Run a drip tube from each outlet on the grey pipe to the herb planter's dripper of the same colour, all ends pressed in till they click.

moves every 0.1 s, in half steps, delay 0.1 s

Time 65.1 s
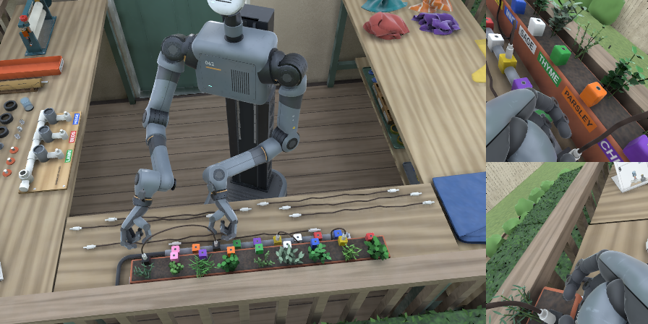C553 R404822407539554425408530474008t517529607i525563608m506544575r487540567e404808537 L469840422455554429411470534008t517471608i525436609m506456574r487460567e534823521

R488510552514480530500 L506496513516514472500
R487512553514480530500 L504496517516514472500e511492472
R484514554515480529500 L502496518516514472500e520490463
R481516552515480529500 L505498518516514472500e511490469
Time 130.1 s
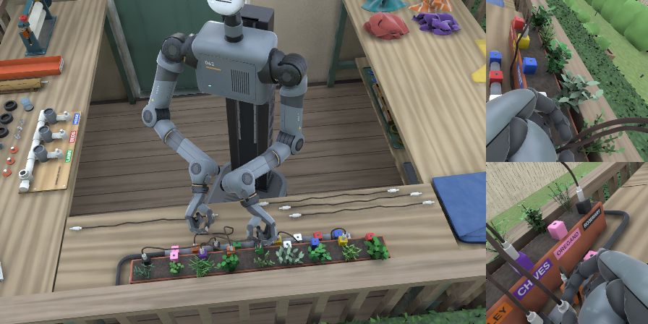C553 R457839429552558437416520449000t516536607i525557610m506545563r486543557e403813546 L505823406476554419405469508002t517467607i525441609m506456575r487460566e538821516

Lt500497500i500505500
L500504500t500496500i500499500
L500508500t500496500
L502514501t500495500
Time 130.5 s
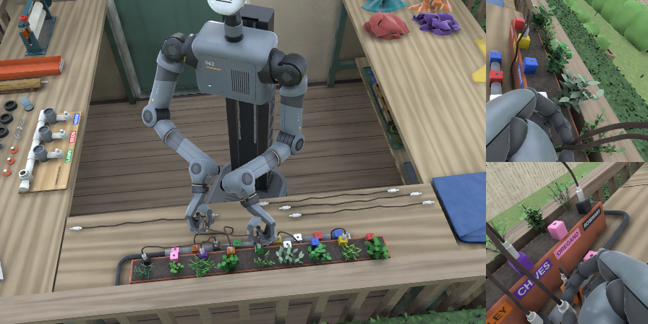C553 R457839429552558437416520449000t516536607i525557610m506545563r486543557e403813546 L505823406476554419405469508000t517466608i525445609m506456575r487460566e538821516

L502520501t500495500
L503528502500500500500t501495497i500505497m500500499r500500499
L506538502t502490494i499511495m500500497r500500497
L506546502t503484490i499514492
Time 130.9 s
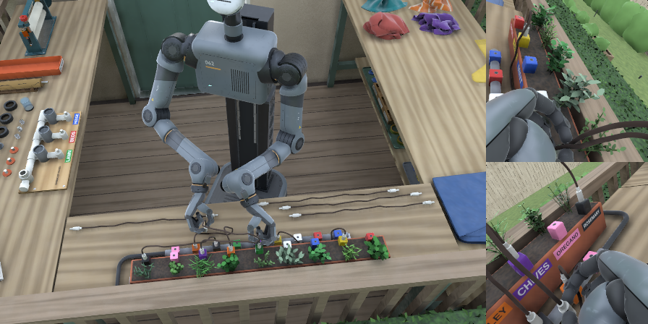C553 R457839429552558437416520449000t516536607i525557610m506545563r486543557e403812546 L505824406476552418405469508000t517464609i525444608m506456575r487460566e538821517

L503546502t503483491i499513493m500500497r500500497
Lm500500497r500500497
Lm500500497r500500497
Lm500500497r500500497
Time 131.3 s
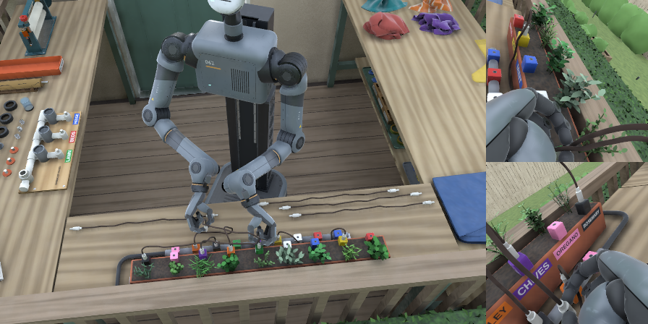C553 R457839430552557437416520449000t516536607i525557610m506545563r486543557e403812546 L505824406476551417405469509000t516466608i525446607m506456571r487460562e539822517

hold
Lm500500497r500499497
hold
Lm500500497
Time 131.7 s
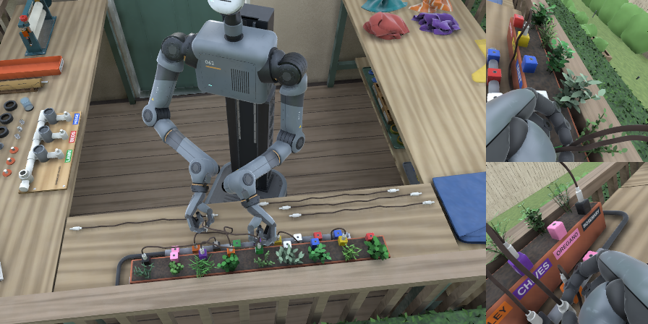C553 R457839430552557437416520449000t516536607i525557610m506545563r486543557e403813546 L505824406476551417405469509000t516466608i525447607m506456568r487460559e539822517

Lm500500497r500499499
hold
hold
hold
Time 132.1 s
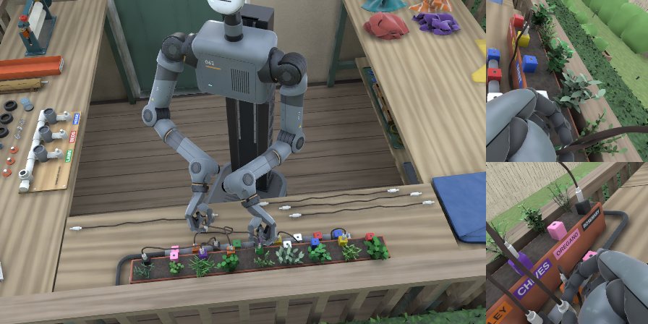C553 R457839430552557437416520449000t516536607i525557610m506545563r486543557e403813546 L505824406475551417405469509000t516466608i525447607m506456564r487458557e539822517

hold
hold
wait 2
L501532503t502486493i499509496m500499499r500499499
L501520503t502488494i499506497
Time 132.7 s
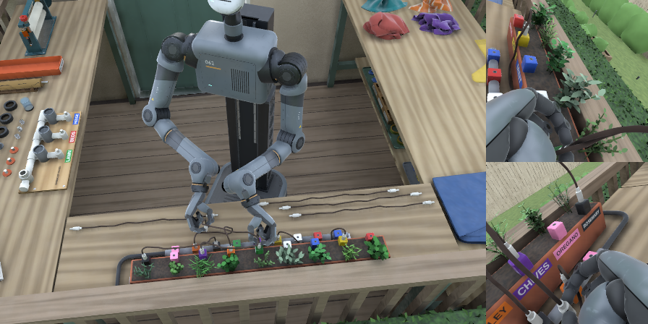C553 R457838430552557437416520449000t516536607i525557610m506545563r486543557e403813546 L505824406475551417405469509000t516466608i525447607m506456564r487458557e539822517

L499510502t502490495i500505498
L499504502t502491496i500504499e503498495
L499500502t502492497i500503499
L500498500t502493497
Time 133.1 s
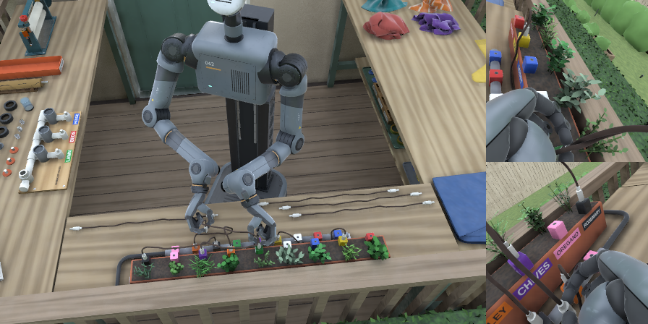C553 R457839429552558437416520450000t516536607i525557610m506545563r486543557e403813546 L505824406476553419405469508000t516466609i525446608m506455563r486457556e538822516

L500496500m500500501r500500501
L500494500t501495497i500502499m500501502r500500502
Lm500501503r500501503
Lm500501503
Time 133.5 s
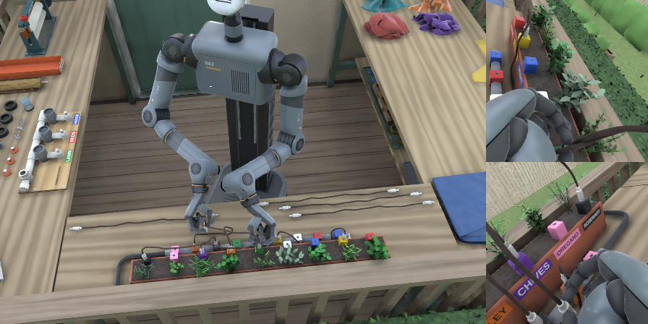C553 R457839429552558437416520450000t516536607i525557610m506545563r486543557e403813546 L505823406476553419405469508000t516465608i525446609m506455564r486457557e538821516

Li500503499
Lt502497499i500502499m500500502r500500501
hold
Lt501500499i500499499m500500503r500501502
L502502504t501504500i501494500m500500505r500501505
L503502507t501507500i501491500m500500506r500501506
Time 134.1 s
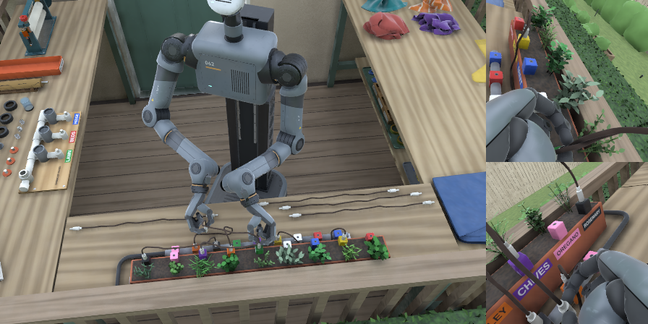C553 R457839429552558437416520450000t516536607i525557610m506545563r486543557e403813546 L505823406476553419405469508000t516464607i525446609m506456568r487458560e538821516

L503502507m500500506r500501505
L502502511m500500503e511502505
L504504519e519502508
L508506536e522506521
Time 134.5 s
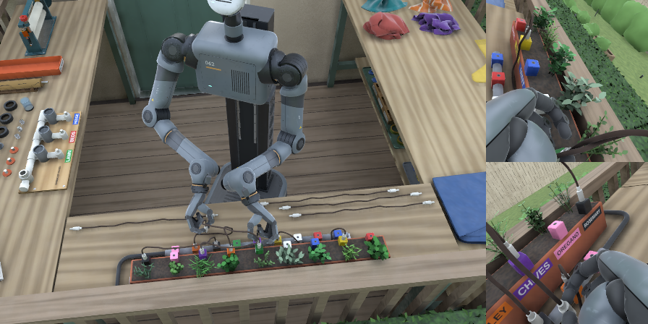C553 R457839429552558437416520449000t516536607i525557610m506545563r486543557e403813546 L506823408476553419405469508007t517470607i525437609m506456575r487460566e539822517

R503502499 L509506551e520510539
R516500508 L509510570e521512556
R532500516 L506516583e523510567
R542502520 L508520594e529508576
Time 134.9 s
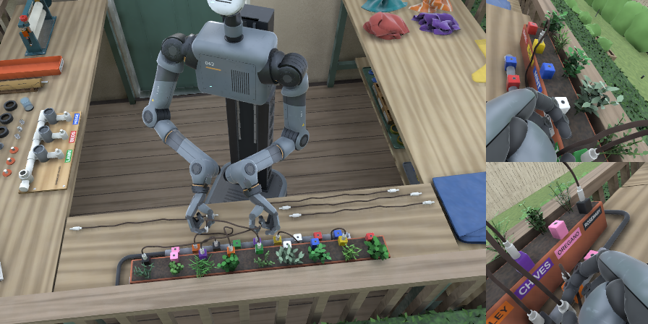C553 R458839429552558437416520449000t516536607i525557610m506545563r486543557e404813545 L507824418476553419405469508008t517471607i525437609m506456575r487460566e544824525

R547502519 L514522595e535502582
R550502516 L534522587e545494584
R550502511 L555518569e555486581
R552504508 L571512549e560480570
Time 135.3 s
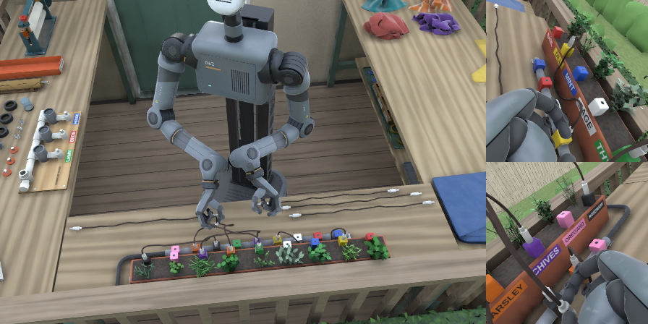C553 R468839433552558437416520450000t516536607i525557610m506545563r486543557e409815545 L511827438476553419405469508008t517471607i525437609m506456575r487460566e552824542

R550502504 L578506527
R544502502 L569504511e532482547
R534504503 L553504506e519486536
R518504502 L529502502e511492519
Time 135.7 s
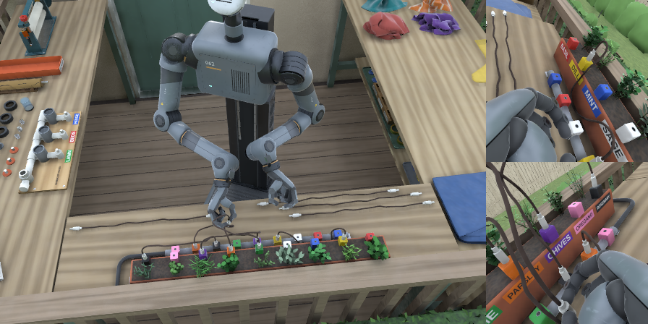C553 R478839434552558437416520450000t516536607i525557610m506545563r486543557e415816543 L527829445476553419405469508008t517471607i525437609m506456575r487460566e562820555

R504502501 L509502501
L500502500500500500500
hold
hold
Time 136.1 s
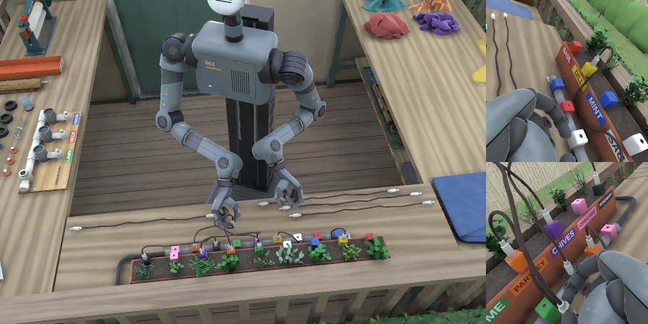C553 R481839435552558437416520450000t516536607i525557610m506545563r486543557e417816542 L530829445476553419405469508008t517471607i525437609m506456575r487460566e564819558

R513498502498500499500
R526496505
R533496507
R536496504
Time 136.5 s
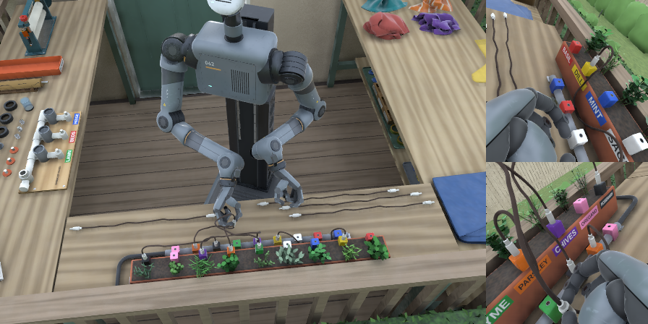C553 R483838435552557437416521450000t516536607i525557610m506545563r486543557e419816542 L530829445476553419405469508008t517471607i525437609m506456575r487460566e564819558

R533496493
R526498481499500497500
R515500469e515488474
R507504464
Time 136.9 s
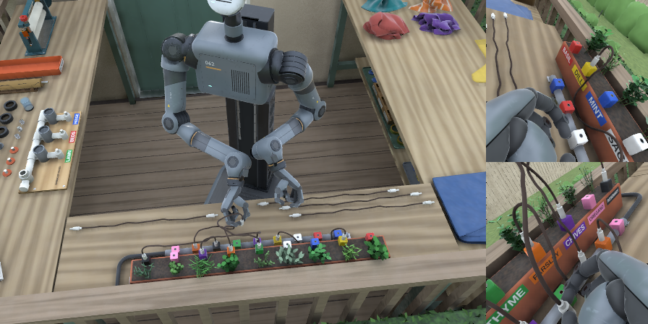C553 R490837434553557436416521450000t516536607i525557610m506545563r486543557e424815540 L530829445476553419405469508008t517471607i525437609m506456575r487460566e564819558

R501504462
R498506463
R491506466499498497500
R482508469
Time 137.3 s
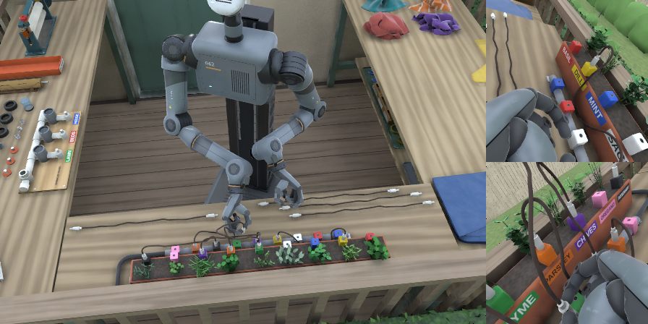C553 R491838426553556437416522449000t516536607i525557610m506545563r486543557e427812534 L530829445476553419405469508008t517471607i525437609m506456575r487460566e564819558

R476510475 L500502500
R473512480
R477512487
R486510493
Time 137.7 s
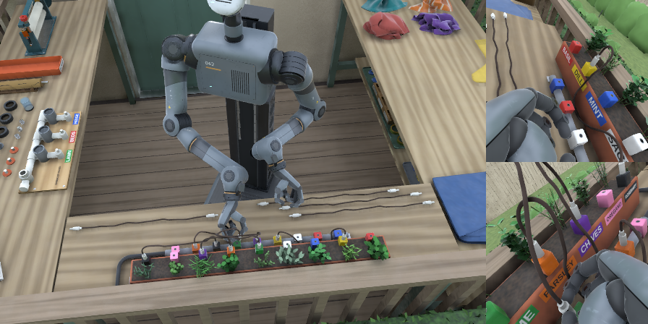C553 R486839420554555437417523449000t516536607i525557610m506545563r486543557e426811533 L530829445476553419405469508008t517471607i525437609m506456575r487460566e564819558

R495508497
Re495496497
R500502500
R500502500501502498500
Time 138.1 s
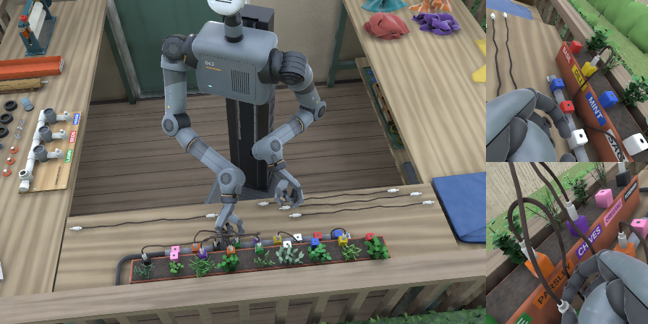C553 R485841419554555437417522449000t516536607i525557610m506545563r486543557e425811532 L531829445476553419405469508008t517471607i525437609m506456575r487460566e564819558

R500502500
R500502500500500500500
R501502503
R501504503
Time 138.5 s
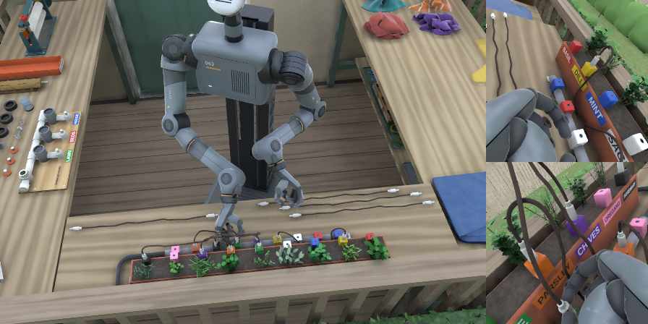C553 R484841419554555437417523449000t516536607i525557610m506545563r486543557e425811532 L531829445476553419405469508008t517471607i525437609m506456575r487460566e564819558

R501506503
R500506500
R500508500
R500512500
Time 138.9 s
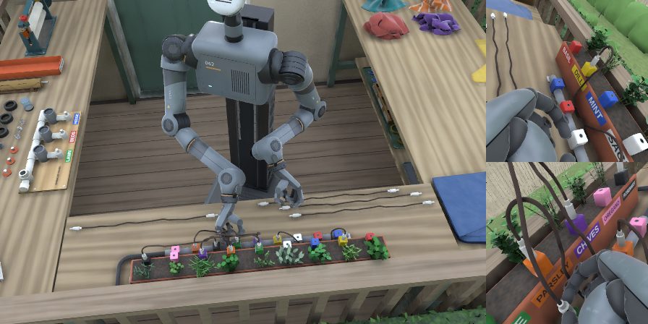C553 R485841419554555437417523449000t516536607i525557610m506545563r486543557e425811532 L531829445476553419405469508008t517471607i525437609m506456575r487460566e564819558

R500516500
R497518501
R497514501
hold
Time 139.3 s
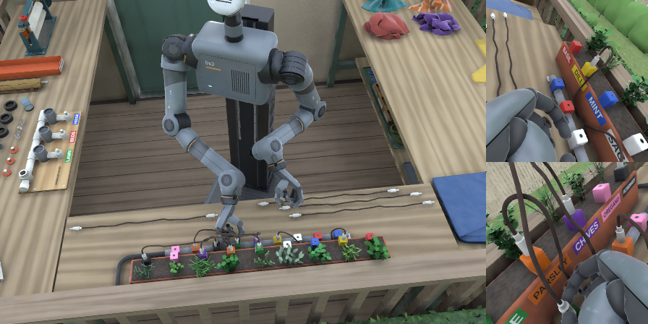C553 R485844419554555437417523449000t516536607i525557610m506545563r486543557e426811533 L531829445476553419405469508008t517471607i525437609m506456575r487460566e564819558

hold
R500502500
hold
hold
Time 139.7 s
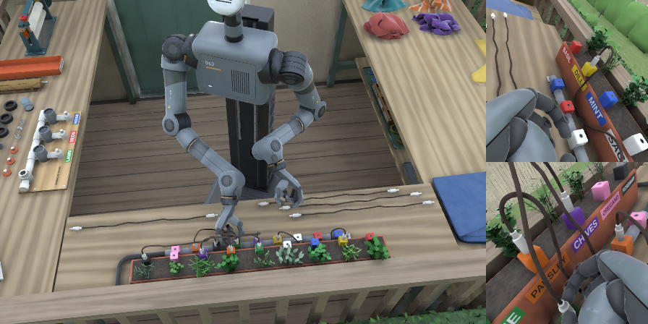C553 R484845419554555437417523449000t516536607i525557610m506545563r486543557e426811533 L531829445476553419405469508008t517471607i525437609m506456575r487460566e564819558

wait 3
R500504500
Rt502505498i499494496m500499503r500499502
R500504500t502498500i500501498m500500506r500499505
Rt502494500i501505499m500499509r500497508
R500498500t501494500i500506499m500500506r500498508
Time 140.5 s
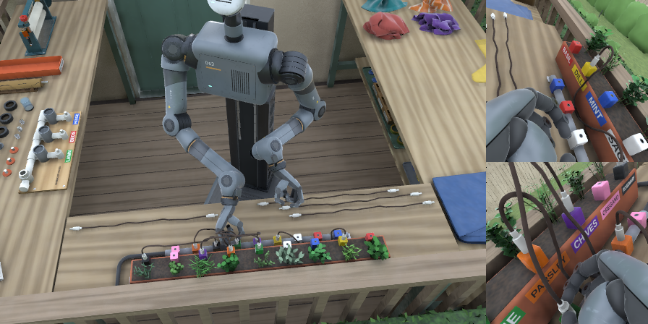C553 R484845419554555437417523449000t516535607i525558610m506544566r487542559e426811533 L531829445476553419405469508008t517471607i525437609m506456575r487460566e564819558

R500492500t501495500i501506500m500500505r500499505
R498486499t500498500m500500503
R498482499r500500501
R500488500
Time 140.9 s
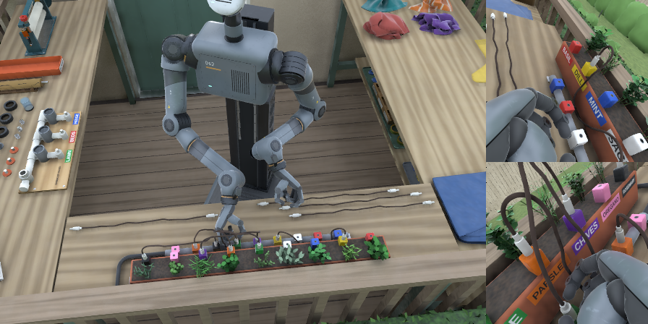C553 R484843419554555437417523449009t518529607i526564609m506544574r487540566e426811533 L531829445476553419405469508008t517471607i525437609m506456575r487460566e564819558

R500496500i500499500
Ri500498500
hold
Rt500502500i500498500
R500500500t500504500i500495500
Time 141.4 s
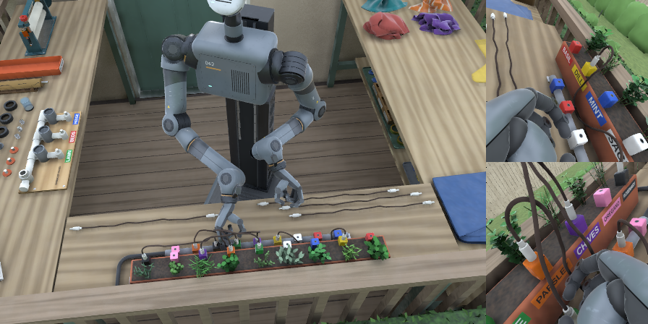C553 R484841419554555437417523449008t518529607i525563609m506544575r487540567e425811533 L531829445476553419405469508008t517471607i525437609m506456575r487460566e564819558

hold
R503502499i500495500
Rt500502500i500495500
R500504500t500502500i500495500
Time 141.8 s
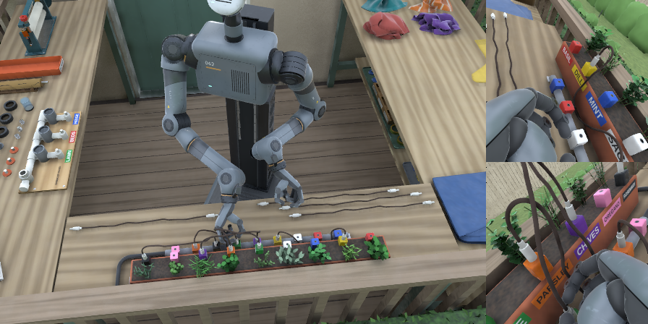C553 R484841419554555437417523449002t518532607i525558609m506544575r487540567e426811533 L530829445476553419405469508008t517471607i525437609m506456575r487460566e564819558

Rt500503500i500495500
Rt500504500i500501500
R500504500t500503499i500497498
R500508500t501509496i499491495m500500498r500500498
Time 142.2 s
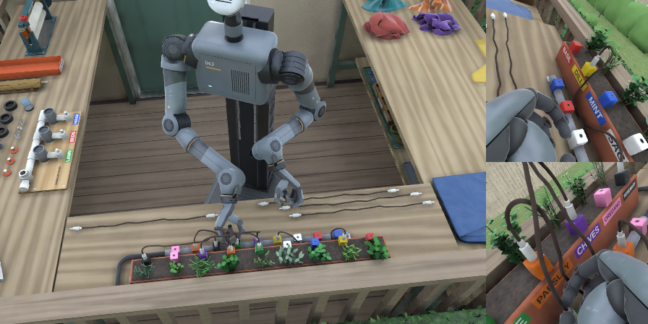C553 R484841419554555437417523449000t518534608i525554609m506544575r487540567e426811533 L530829445476553419405469508008t517471607i525437609m506456575r487460566e564819558

R500514500t502513493i499486492m500500497r500500497
R497520501t502515492i499485491e496498499
R496528502m500500497r500500497
R494538501m500500497r500500497
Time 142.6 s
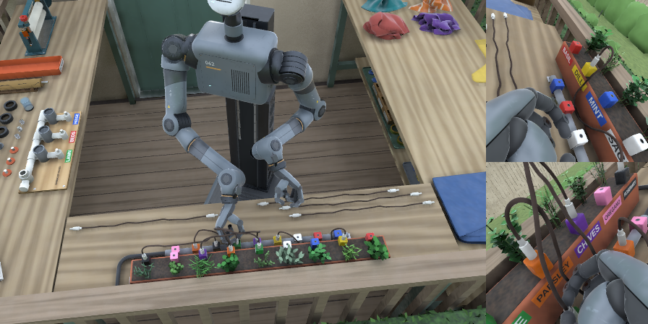C553 R485842419554555436417523449000t517535608i525553609m506544572r487540564e425811532 L531829445476553419405469508008t517471607i525437609m506456575r487460566e564819558

R492546502m500500497r500500497
R491546503t503516492m500500497r500500497
hold
Rm500500497r500501497
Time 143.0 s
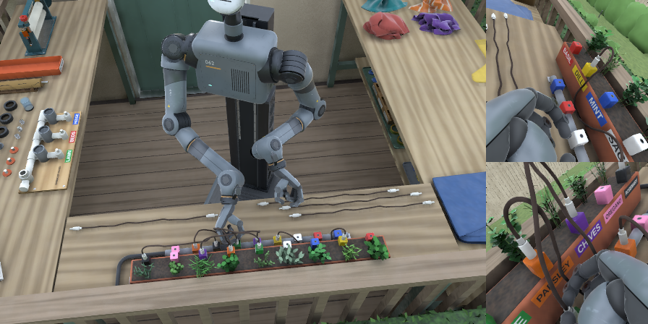C553 R485842419555553436418523448000t517535608i524553608m506544568r487540560e426811532 L531828446476553419405469508008t517471607i525437609m506456575r487460566e564818558

hold
R492542505t503514493i499488493m500500497r500501498
R495532504t502511495i499490495r500501499
R496520502t502509496i499492496m500501498r500501499
R499510502t502507497i500493497r500501499
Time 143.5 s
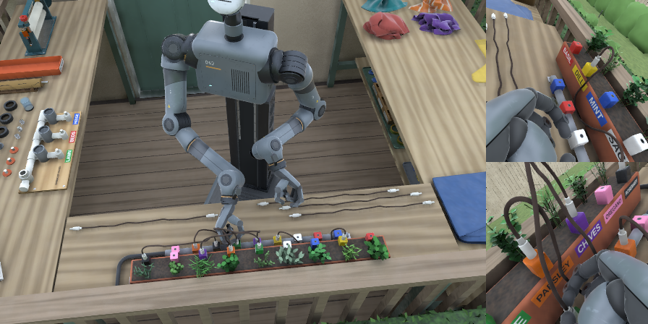C553 R485842419555554436417523448000t517535608i524553608m506544564r487542557e426811532 L531829446476553419405469508008t517471607i525437609m506456575r487460566e564819558

R499502502t502506497i500495498r500501499
R499500502
R502498501t501505498
R502496501i499496499m500500501r500500501
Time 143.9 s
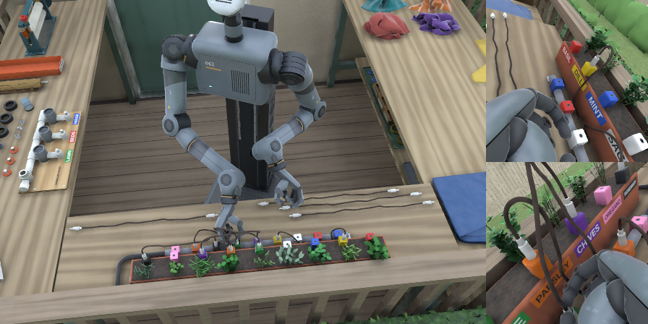C553 R484842419554556437417523449000t517534608i524553609m506545563r486543556e426811532 L530829445476553419405469508008t517471607i525437609m506456575r487460566e564819558

R502494501t501504498
R502494501m500499502r500499502
hold
Rm500499502r500499502
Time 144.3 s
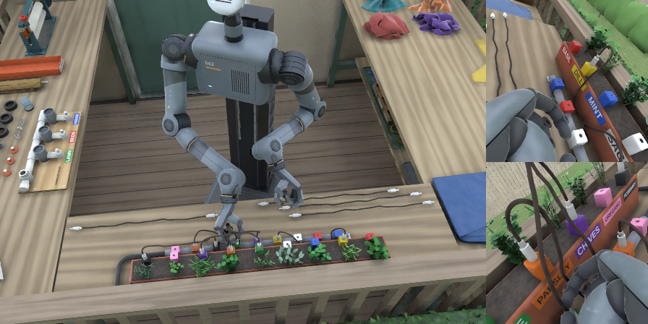C553 R484841419554555437417523449000t516535607i524553609m506545565r487542558e426811533 L530829445476553419405469508008t517471607i525437609m506456575r487460566e564819558

hold
L500502500501500498500t500499500
R499502502t501501500i500500499m500500503r500500502 L493504500505506492500t500496499i500503499m500500499
R499500502t501497500i501506499m500500506r500499505 L483504501510512485500t500498500i500502500m500500501
R498500503t501494500i501510499m500500507r500499506e491498499 L477504502513514480500t501496499i500504499m500500499r500500499
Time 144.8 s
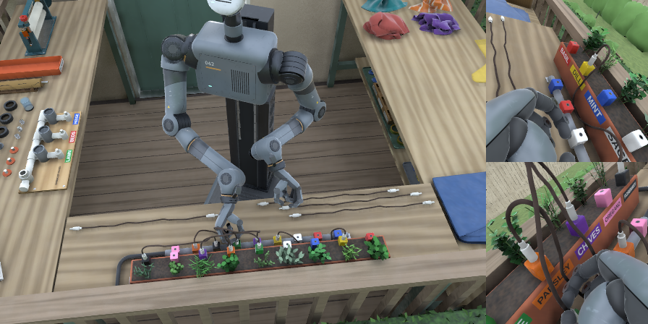C553 R484841419554555437417523449000t517536607i525554610m506544568r487541560e426811533 L529829445476556421404473510005t517469607i525438608m506456574r487460566e564819557

R494500506t500494500i501510499m500500506r500499505 L472504503513516480500t501492497i500507497m500500497r500500497
R490500508i501506500r500500503 L470504502513516480500t500501501i500499501m500499500r500500501
R486498515 L467506503513516480500m500500501
R478494531 L465506503513516480500t499505502r500500502
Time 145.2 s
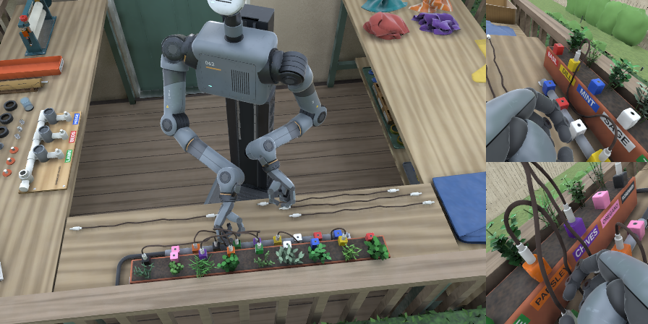C553 R483840420554555437417523449007t517530607i525564608m506544575r487540566e424811533 L524830446476567430403486519000t518465606i525441608m506456574r487460566e564820551

R467492548 L460506503513516480500e490508460
R462494566 L457504503513514480500e487508458
R455498576 L455506504513514480500e481506459
R437498564505494510500 L455506504513516480500
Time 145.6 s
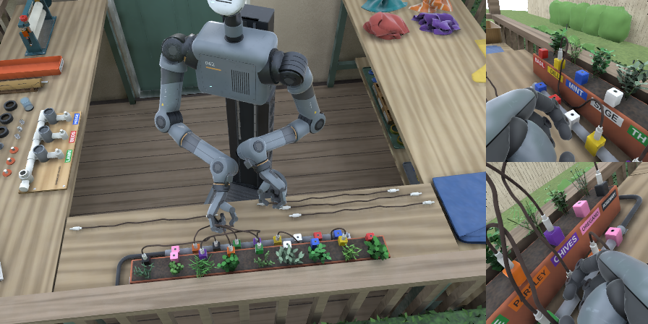C553 R476838432554555437417523449008t517529607i526564608m506544575r487541566e416815541 L515831447480577439404498529005t517469608i525438609m506456575r487460567e562821544

R415500542509488523500e422486532 L457506503513516480500
R400502521512486529500e415472516 L456508502513514480500
R397502504511486531500e422464509 L456508502513514480500e463508476
R394500498511486531500e429460506 L456508502513516480500e453510488
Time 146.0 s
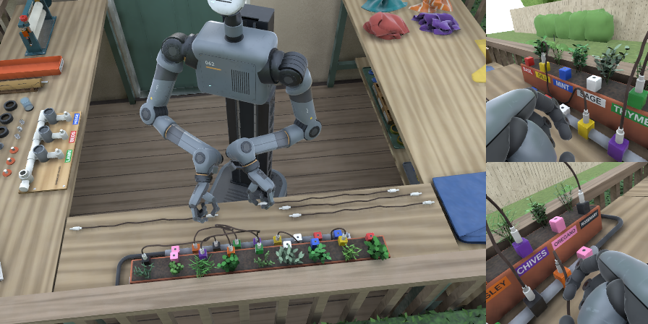C553 R457838440548568445418513444008t517529607i526564608m506544575r487541566e400813550 L506832448486585449409509540005t517469608i525438609m506456575r487460567e557823536

R391498498511486531500e431456507 L455506504513516480500e449510493
R396498499510488528500e437454509 L456506505512514482500
R396498499510488528500e441452509 L455506504512514482500
R394500498512486529500e446450510 L456508502513516480500
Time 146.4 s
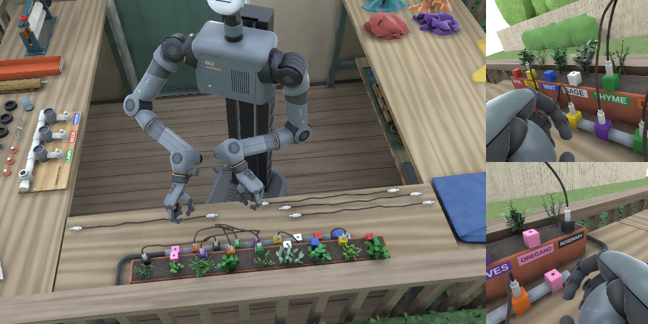C553 R434837440537581454423499436008t517529607i526564608m506544575r487541566e386804552 L496833449494591459416518551005t517469608i525438609m506456575r487460567e547824533

R394502498512486529500e450450511 L456508502515516481500e461500479
R396500499512486529500e456448509 L455508504515516481500e458500484
R395500501511488531500e458450509 L453508505513516480500e462498478
R396500499509488530500e465452510 L455508504513514480500
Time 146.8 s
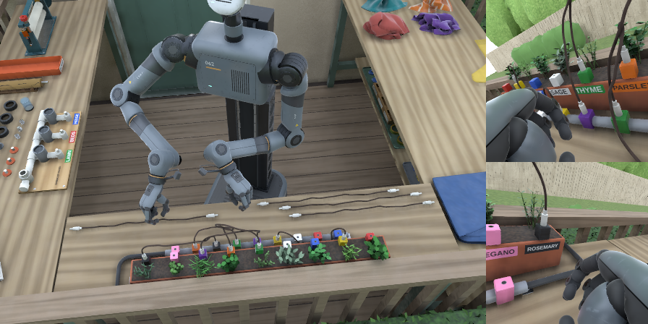C553 R412837440522591465431489428008t517529607i526564608m506544575r487541566e375793554 L487835450504595469426523563005t517469608i525438609m506456575r487460567e539824527

R396502499510486528500e469454511 L456510502513514480500
R397500500512486529500e473456509 L456510502512516482500
R397500500511488531500e477458506 L456510505512516482500
R396502502511488531500 L456512505513516480500
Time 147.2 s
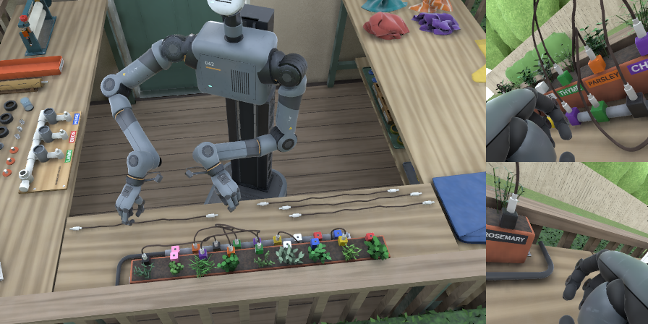C553 R388837440504597474442481420008t517529607i526564608m506544575r487541566e368784556 L477836451515596477438527573005t517469608i525438609m506456575r487460567e532823521

R397500500510486528500 L457512503513516480500
R397502500510486528500 L460514503513514480500
R397502500509486530500 L463516502512514482500
R397502500512486529500e492474497 L467516503514516483500
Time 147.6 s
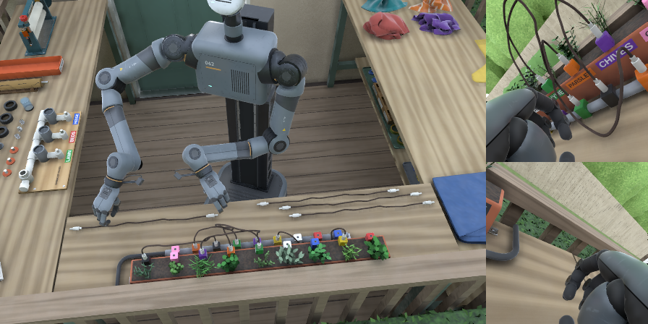C553 R365838441485597481456476413008t517529607i526564608m506544575r487541566e365777557 L469839452528595484450529582005t517469608i525438609m506456575r487460567e524821517

R399502501512486529500e493474493 L472516503515516481500
R399502501509488530500e495482492 L475518502513516480500
R405508500509488530500 L478520500513516480500
R417518499509486530500 L483520501512514482500
